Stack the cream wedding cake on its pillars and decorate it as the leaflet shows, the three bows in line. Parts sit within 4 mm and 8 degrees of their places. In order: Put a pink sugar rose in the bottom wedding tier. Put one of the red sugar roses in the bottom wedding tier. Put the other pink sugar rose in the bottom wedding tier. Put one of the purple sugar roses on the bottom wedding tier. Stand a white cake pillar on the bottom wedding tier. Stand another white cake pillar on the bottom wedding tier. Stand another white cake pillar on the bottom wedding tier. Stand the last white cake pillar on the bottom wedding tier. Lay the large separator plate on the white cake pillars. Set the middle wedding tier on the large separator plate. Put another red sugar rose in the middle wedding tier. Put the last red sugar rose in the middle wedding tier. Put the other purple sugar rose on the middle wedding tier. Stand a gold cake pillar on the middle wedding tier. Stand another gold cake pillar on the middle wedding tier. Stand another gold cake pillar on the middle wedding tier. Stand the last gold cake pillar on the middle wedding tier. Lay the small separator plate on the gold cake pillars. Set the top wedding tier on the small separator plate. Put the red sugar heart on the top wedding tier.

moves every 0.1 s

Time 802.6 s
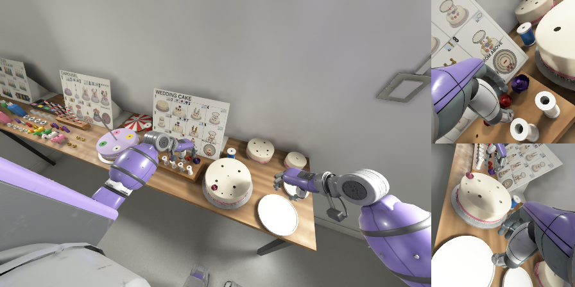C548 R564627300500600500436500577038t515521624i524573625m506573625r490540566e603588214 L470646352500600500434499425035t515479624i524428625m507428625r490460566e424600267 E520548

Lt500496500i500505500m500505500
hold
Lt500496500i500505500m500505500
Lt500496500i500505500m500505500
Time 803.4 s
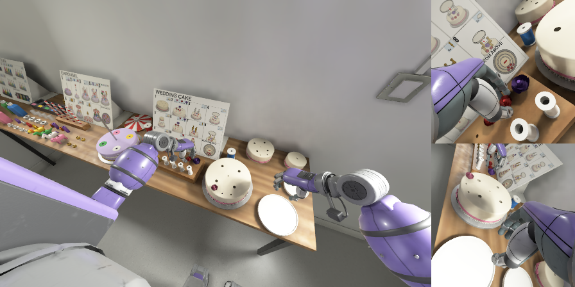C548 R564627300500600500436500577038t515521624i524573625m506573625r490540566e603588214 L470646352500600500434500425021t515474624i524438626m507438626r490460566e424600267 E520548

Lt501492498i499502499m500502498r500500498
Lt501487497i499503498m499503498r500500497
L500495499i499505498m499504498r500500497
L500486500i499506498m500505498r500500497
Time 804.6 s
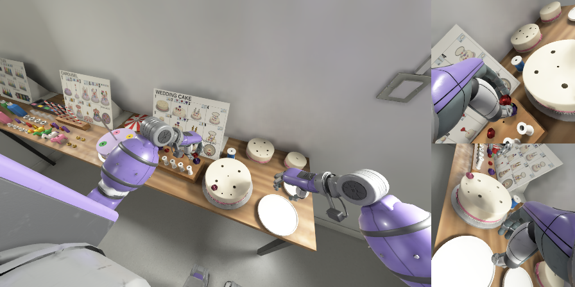C548 R564627300500600500436500577038t515521624i524573625m506573625r490540566e603588214 L483621336500600500434500425018t515471624i523438625m507438625r490459557e423599266 E520548

L533505462
L533506462
L533506462499501500500t500490498r500499499
L532507463
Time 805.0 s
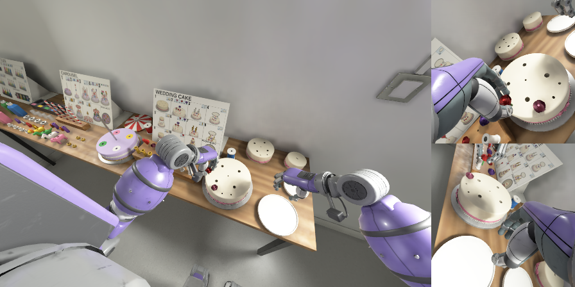C548 R564627300500600500436500577038t515521624i524573625m506573625r490540566e604588214 L498624319500600500433499425018t515471624i523438625m507438625r490457556e429605258 E520548

L532509464
L529513466
L521515475
L512517486
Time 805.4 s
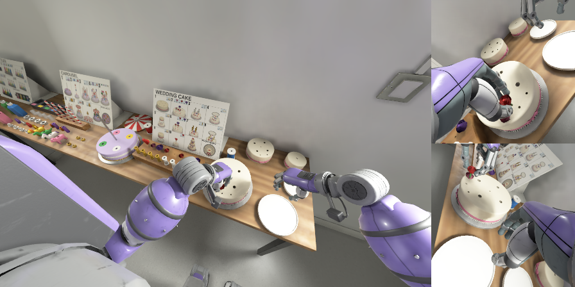C548 R564627300500600500436500577038t515521624i524573625m506573625r490540566e603588214 L508630306499600499433499426018t515471624i523438625m507438625r490457556e436608249 E520548

L504514495
L501506499500501499500
hold
L500500500500500500500
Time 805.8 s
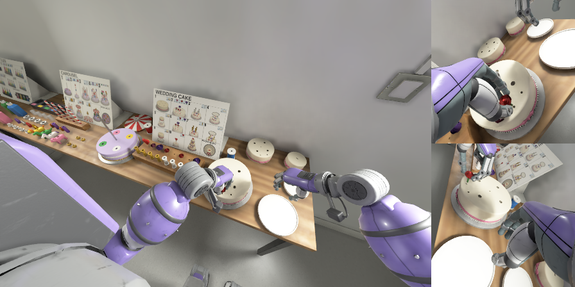C548 R564627300500600500436500577038t515521624i524573625m506573625r490540566e604588214 L509632306500600499433500426018t515471624i523438625m507438625r490457556e436608247 E520548

hold
hold
L500501500499500501500
L500502500498500502500
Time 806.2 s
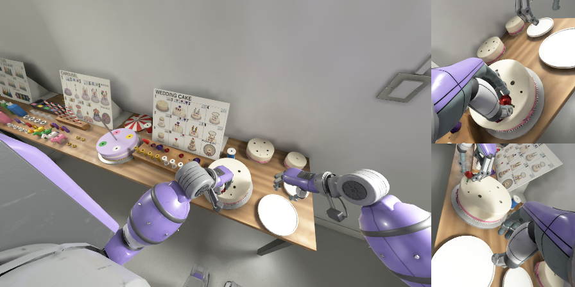C548 R564627300500600500436500577038t515521624i524573625m506573625r490540566e604588214 L509633306499600498433498426018t515471624i523438625m507438625r490457556e436608247 E520548

L500503500498500501500
L500504500
L500505500
L500505500
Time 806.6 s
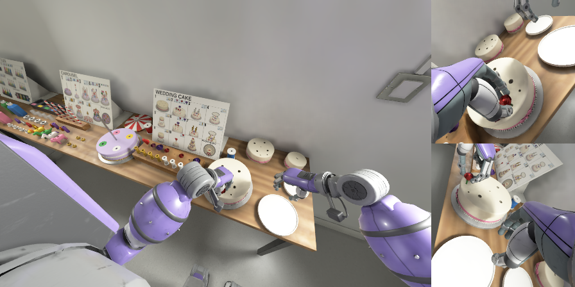C548 R564627300500600500436500577038t515521624i524573625m506573625r490540566e604588214 L509634306498600497433497426018t515471624i523438625m507438625r490457556e436608247 E520548

L499506500
L499508500
L500509500t499490497i500505499m499504499
L500508500
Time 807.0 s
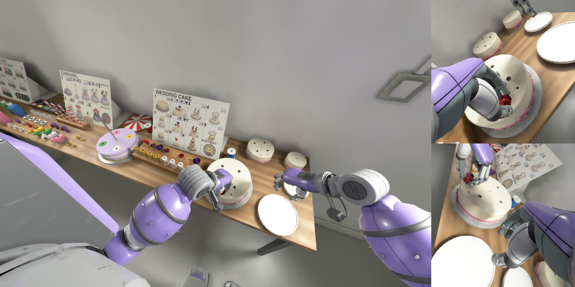C548 R564627300500600500436500577038t515521624i524573625m506573625r490540566e604588214 L509638306498600497433497426018t515471624i524438625m506438625r490457556e436608246 E520548

L500506500
L500504500
hold
hold
Lt500493498i499503499
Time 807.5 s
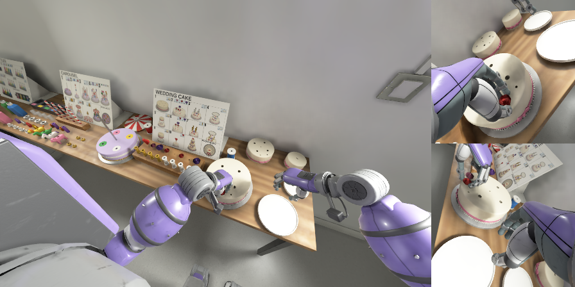C548 R564627300500600500436500577038t515521624i524573625m506573625r490540566e604588214 L509639306498600497433497426018t514470624i524438625m506437625r490457556e435608246 E520548

Lt500498500i500501500m500501500
Lt500501500i500499500m500499500
Lt500501500i500499500m500498500
Lt500501500i500498500m500498500
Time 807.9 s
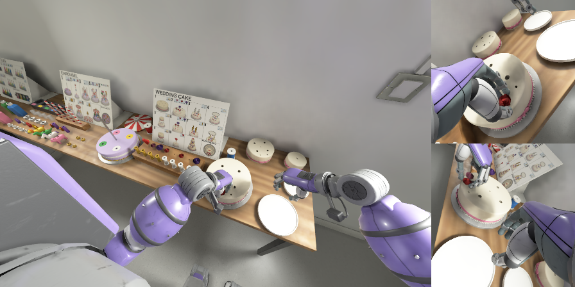C548 R564627300500600500436500577038t515521624i524573625m506573625r490540566e603588214 L509639306498600497433497426021t514472624i524437625m506436625r490457556e435608246 E520548

Lt500502500i500497500m500497500
Lt500506500i500492500m500493500r500501502
Li500491500m500491500r500501505
Lt501503500i500491500m501492500r500501505
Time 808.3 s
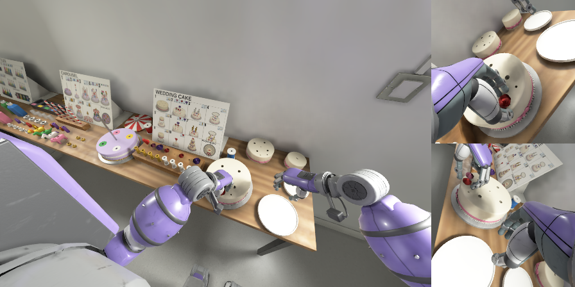C548 R564627300500600500436500577038t515521624i524573625m506573625r490540566e604588214 L509639306498600497433497426034t514478624i524429625m506428625r490458559e435608246 E520548

Lt501501500i499494500m501495500r500501506
L500499500r500501505
L500490500i500500501m500500501r500501504
L500479500i500503500m500502500
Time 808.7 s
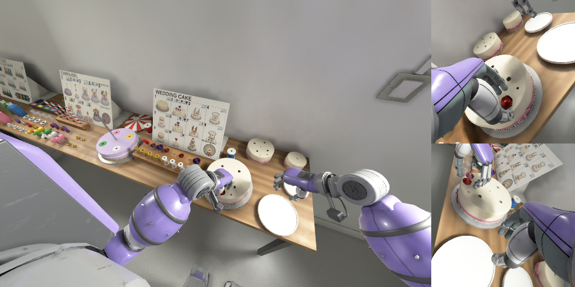C548 R564627300500600500436500577038t515521624i524573625m506573625r490540566e604588214 L509636306499600497433497426038t515478624i523425626m507425625r490459565e436608246 E520548

L499468501m500503500
L496459504
L488457510e506499521
L479459516500499500500e500496524
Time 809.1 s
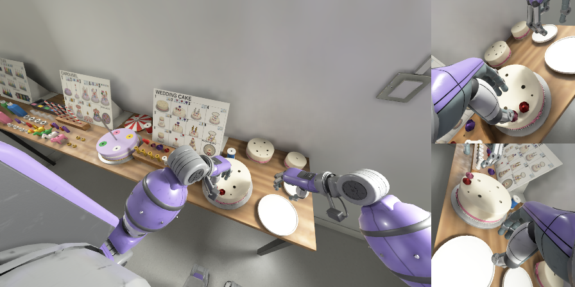C548 R565627301500600500436500577038t515521624i524573625m506573625r490540566e603588214 L505619309499600498433498426035t515478624i523428625m507428625r490460566e438608253 E520548

L469472523e488493521
L462486529e479491516
L459499531500500500500e474490507
L459507531e473490501
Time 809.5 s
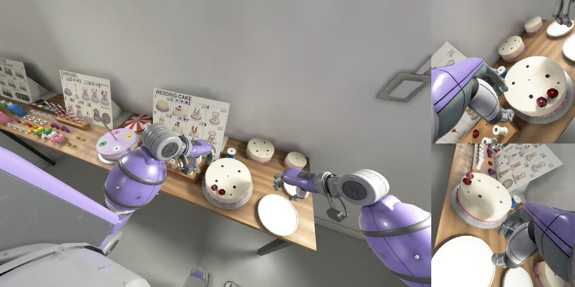C548 R564627300500600500436500577038t515521624i524573625m506573625r490540566e603588214 L489614321499600498433498425035t515478624i523428625m507428625r490460566e430604260 E520548

L458511531e475490499
L459513531501500500500
L460514531
L459514531
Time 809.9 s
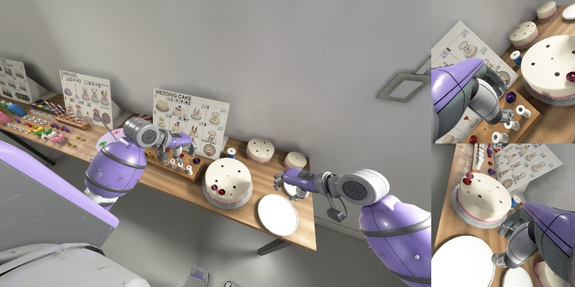C548 R564627300500600500436500577038t515521624i524573625m506573625r490540566e604588214 L471620334499600498433498426035t515478624i523428625m507428625r490460566e420600260 E520548

L459514531
L459514531501499500500
L460513530e494493509
L459514531
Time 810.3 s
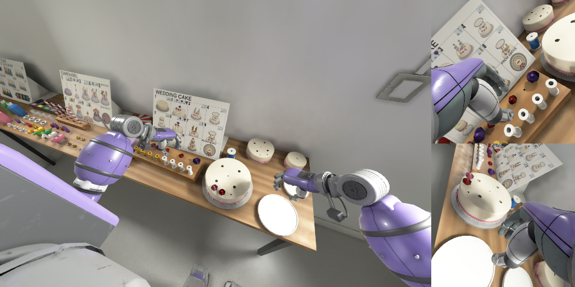C548 R564627300500600500436500577038t515521624i524573625m506573625r490540566e604588214 L453626348500600498434499425035t515478624i523428625m507428625r490460566e415596264 E520548

L461514530
L460513530
L459513531
L459514531
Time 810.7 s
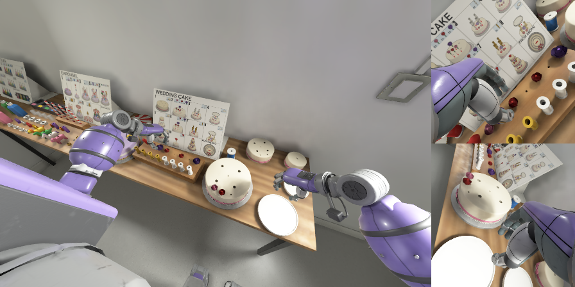C548 R564627300500600500436500577038t515521624i524573625m506573625r490540566e604588214 L434632362500600499434499425035t515478624i523428625m507428625r490460566e413591272 E520548

L461514530501499500500
L464512527
L473509520
L481506514
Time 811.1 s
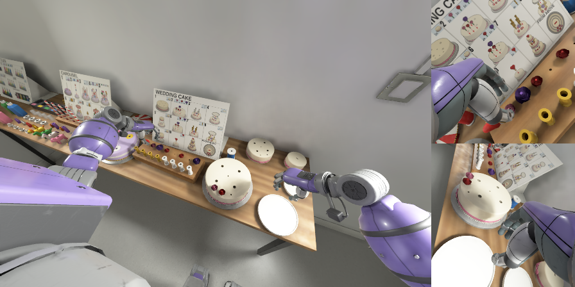C548 R564627300500600500436500577038t515521624i524573625m506573625r490540566e604588214 L421637372501600499434500425035t515478624i523428625m507428625r490460566e415584284 E520548

L491503507
hold
hold
hold
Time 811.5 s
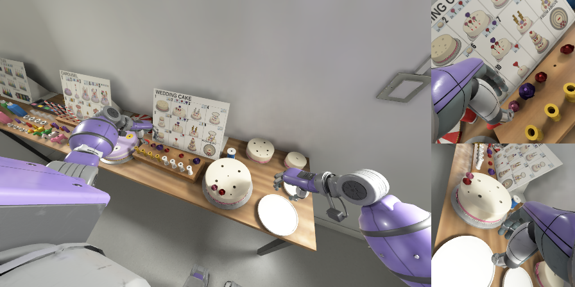C548 R564627300500600500436500577038t515521624i524573625m506573625r490540566e603588214 L419637374500600499434500425035t515478624i523428625m507428625r490460566e415583286 E520548

L500510499501501500500
L500519499
L500522500
L500518501
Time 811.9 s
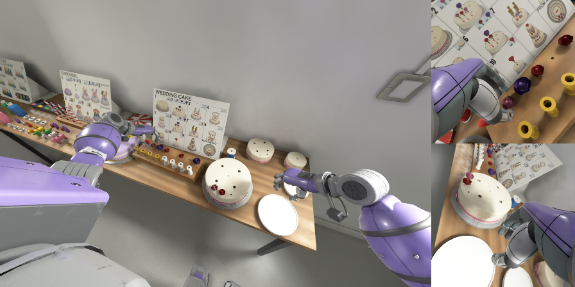C548 R564627300500600500436500577038t515521624i524573625m506573625r490540566e604588214 L419644373500600500434500425035t515478624i523428625m507428625r490460566e417583287 E520548

L501511500
hold
hold
hold
Lt500496500i500504500m500505500
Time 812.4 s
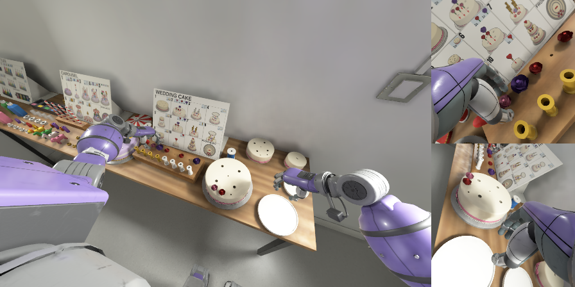C548 R564627300500600500436500577038t515521624i524573625m506573625r490540566e604588214 L419646373500600500434500425035t515478624i523428625m507428625r490460566e418584288 E520548

hold
Lt500496500i500504500m500505500
Lt500496500i500504500m500505500
Li500504500m500505500
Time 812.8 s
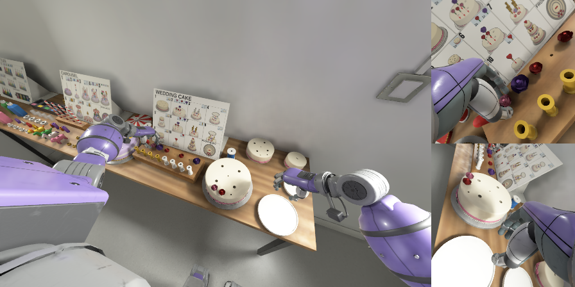C548 R564627300500600500436500577038t515521624i524573625m506573625r490540566e604588214 L419646373500600500434500425024t515473624i523433625m507435625r490460566e418584288 E520548

Lt500496500i500504500m500505500
Lt500501500i500504500m500501500
Li500504500
Li500504500m500499500
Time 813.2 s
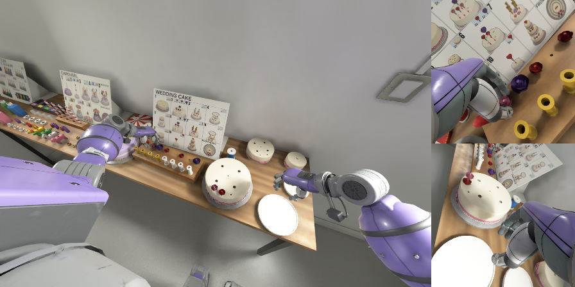C548 R564627300500600500436500577038t515521624i524573625m506573625r490540566e603588214 L419646373500600500434500425022t515474624i523437625m507437626r490460566e418584288 E520548

Lt500497500i500499500m500502500
Lt501492498i500501499m500504498r500500499
Lt500494499m500504499r500500497
L500495500t500494499i500503499
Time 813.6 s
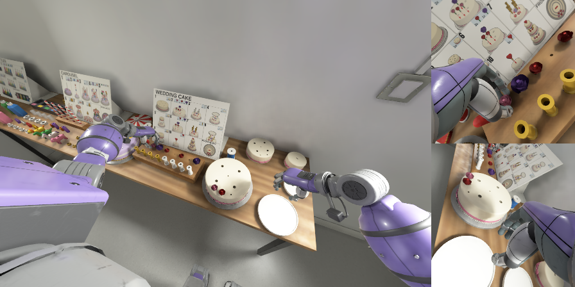C548 R564627300500600500436500577038t515521624i524573625m506573625r490540566e604588214 L419646373500600500434500425020t515472624i524437625m507438625r490459564e418584288 E520548

L500485500t500494499i499504499m499504499r500500497
L500473500t500493498r500500497
L501464499t500492498i499504499m500505498
L506457496t500491498r500500497
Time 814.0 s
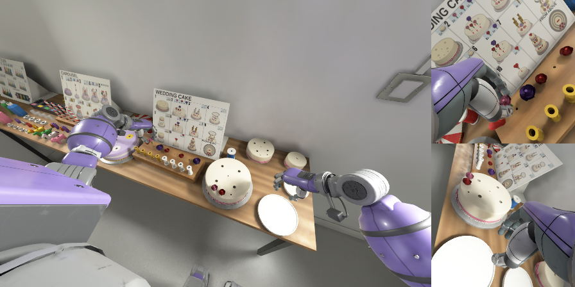C548 R564627300500600500436500577038t515521624i524573625m506573625r490540566e604588214 L420633373500600501434500425019t515472624i523438625m506438625r490459560e414583285 E520548

L513454491500500500500t500491498i500505499m500505498
L521458485t500489498m499506498r500499497
L531469478e495508483
L538481474t500489497
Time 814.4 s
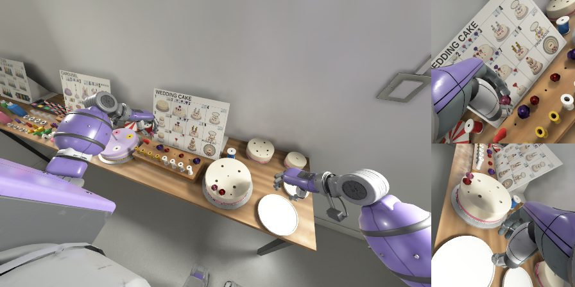C548 R565627300500600500436500577038t515521624i524573625m506573625r490540566e604588214 L431616365499600501434500425018t515471624i524438625m506438626r490459557e410584279 E520548

L542492471r500499499
L543500470
L543504470
L543506470
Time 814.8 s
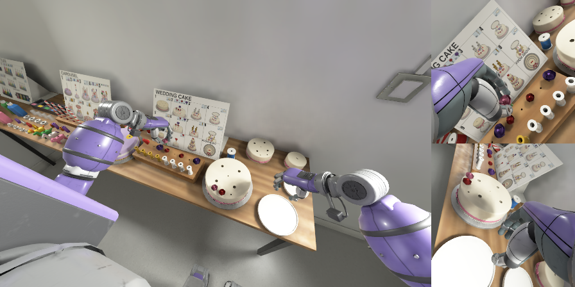C548 R564627300500600500436500577038t515521624i524573625m506573625r490540566e604588214 L450616352499600501434500425017t515470624i524439625m506438626r490458556e411590270 E520548

L543506470e512516484
L542506470499501500500e515516486
L543507470
L543507470
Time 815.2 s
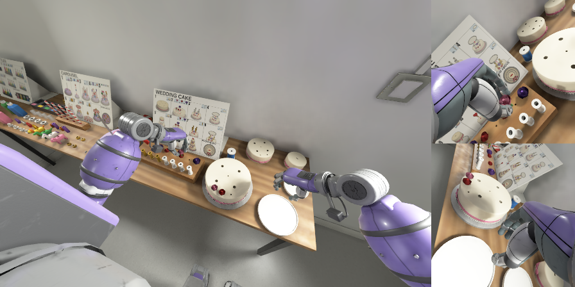C548 R564627300500600500436500577038t515521624i524573625m506573625r490540566e603588214 L469619339499600500433500425017t515470624i524439625m506438626r490458556e417597263 E520548

L544507470500501499500
L544506469
L543506470t499491498i499504499m500507497r500499499
L543506470e526515488
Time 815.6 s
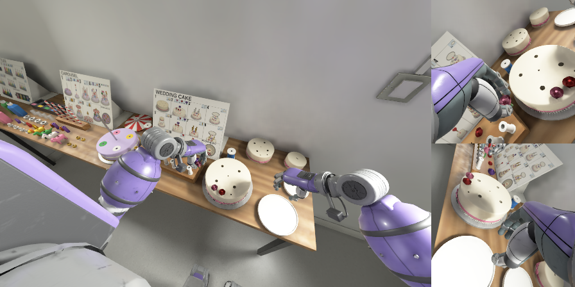C548 R564627300500600500436500577038t515521624i524573625m506573625r490540566e603588214 L488622325500600501433500426017t515471624i524439625m506438626r490457556e425603258 E520548

L544506470
R500500500 L544506470
L543506470
L542509470
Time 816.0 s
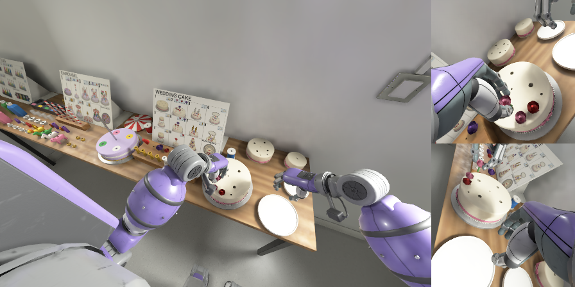C548 R564627300500600500436500577038t515521624i524573625m506573625r490540566e603588214 L507625312500600501433500426017t515471624i524439625m506438625r490457555e438608252 E520548

L539512473
L530515478e514503490
L515517488e502500494
L506515495
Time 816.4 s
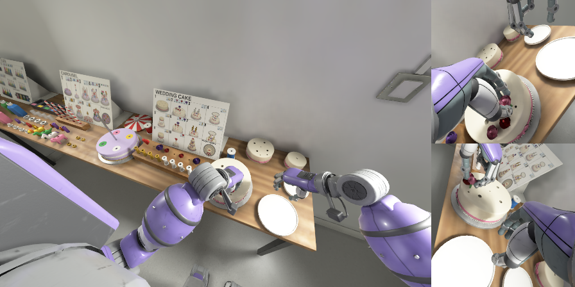C548 R564627300500600500436500577038t515521624i524573625m506573625r490540566e603588214 L518632304499600500433500426017t515471624i524439625m506438625r490457555e444610247 E520548

hold
L501501500
hold
hold
L500502500
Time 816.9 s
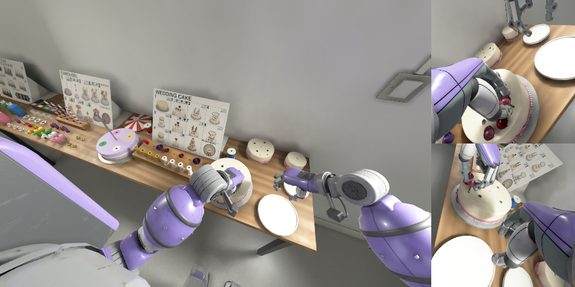C548 R564627300500600500436500577038t515521624i524573625m506573625r490540566e603588214 L518632304500600500433500426017t515471624i524439625m506438625r490457555e444610247 E520548

L500504500
L500505500
L500506500
L500507500t499489497
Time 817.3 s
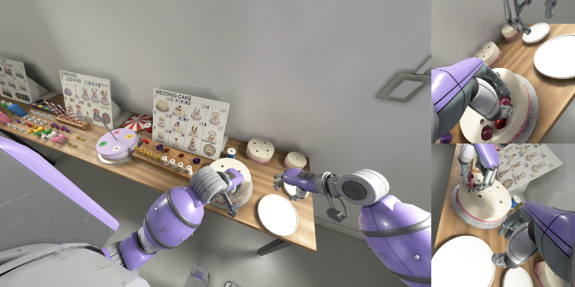C548 R564627300500600500436500577038t515521624i524573625m506573625r490540566e603588214 L518635304500600500433500426017t515471624i524439625m506438625r490457555e444610246 E520548

L500508500
L500509500
L500508500
L500505500
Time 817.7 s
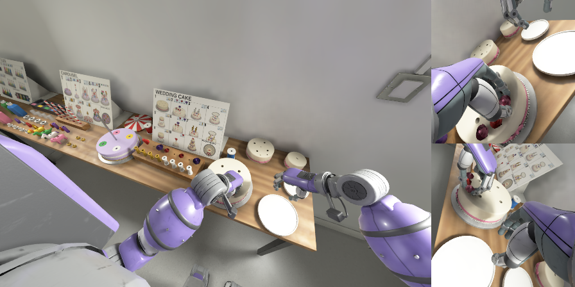C548 R564627300500600500436500577038t515521624i524573625m506573625r490540566e603588214 L518638304500600500433500426017t514471624i524439625m506438625r490457555e443610245 E520548

L500503500
L500502500
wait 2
Lt500494499i499502500m500503499
Lt500501500i500501500m500501500
Li500499500m500499500
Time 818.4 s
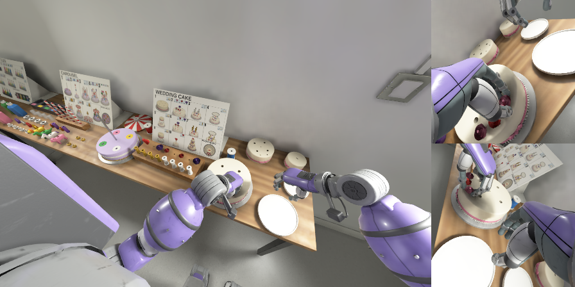C548 R564627300500600500436500577038t515521624i524573625m506573625r490540566e603588214 L518639304500600500433500426019t514473625i524439625m506438626r490457555e443610245 E520548

Lt500501500i500498500m500498500
Lt500501500i500497500m500497500
Lt500502500i500497500m500497500
Lt500508500i500491500m500491500r500502504
Lt501510500i500488500m500489500r500503506
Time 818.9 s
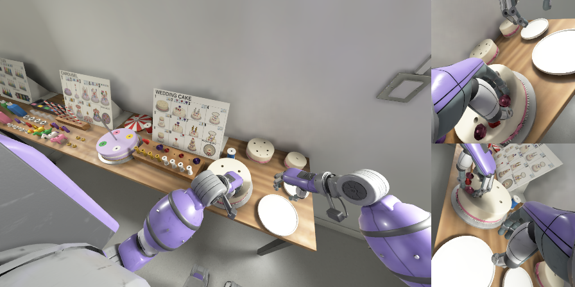C548 R564627300500600500436500577038t515521624i524573625m506573625r490540566e603588214 L518639304500600500433500426028t514476625i524433625m506432626r490457556e443610245 E520548

Lt501507500r500502508
hold
Lm501499500r500500504
hold
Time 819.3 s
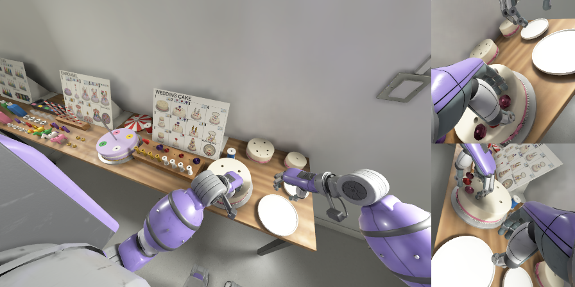C548 R564627300500600500436500577038t515521624i524573625m506573625r490540566e603588214 L518639304500600500433500426044t515483624i524424625m506424626r490460564e443610245 E520548

L500495500
L500487500r500500501
L499477501
L498466502
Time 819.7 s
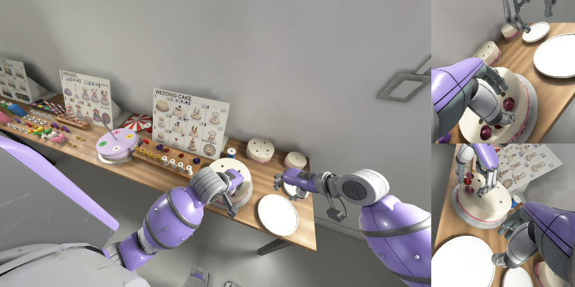C548 R564627300500600500436500577038t515521624i524573625m506573625r490540566e603588214 L518633304500600500433500426044t515483625i524424625m507424626r490460566e444610246 E520548

L494463507
L487466515
L479475524
L473487531
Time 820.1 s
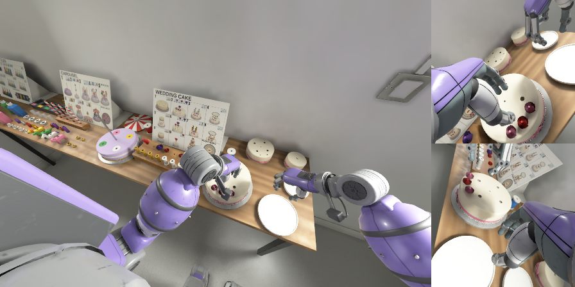C548 R564627300500600500436500577038t515521624i524573625m506573625r490540566e603588214 L512619311500600501433500426044t515483625i524424625m507424626r490460566e444609255 E520548

L469498535
L468506535500499500500
L468511535
L469513534
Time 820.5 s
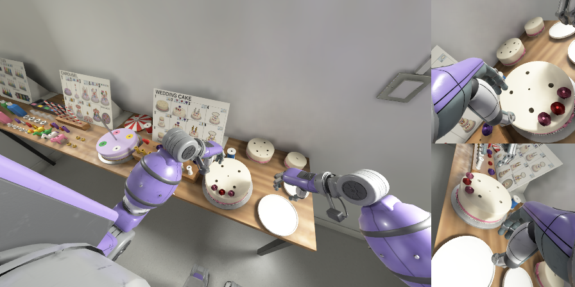C548 R564627300500600500436500577038t515521624i524573625m506573625r490540566e603588214 L499621326500600500433500426044t515483625i524424625m507424626r490460566e436606261 E520548

L469515535
L470516534
L472519531
L474523529
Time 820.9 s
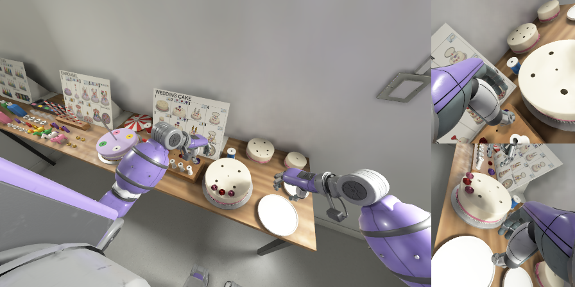C548 R564627300500600500436500577038t515521624i524573625m506573625r490540566e603588214 L485628341500600500433500426044t515483625i524424625m507424626r490460566e429602266 E520548

L480523522
L489520512
L496513504
L499507500
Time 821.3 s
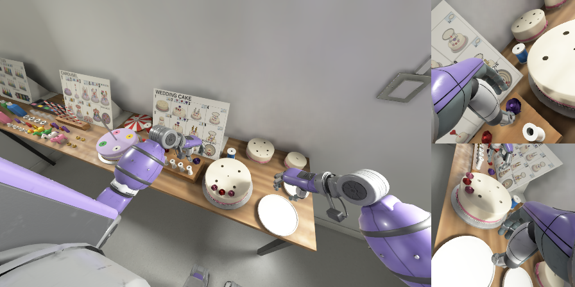C548 R564627300500600500436500577038t515521624i524573625m506573625r490540566e603588214 L480636347500600500433500426044t515483625i524424625m507424626r490460566e428601267 E520548

hold
hold
hold
L500508500500499500500
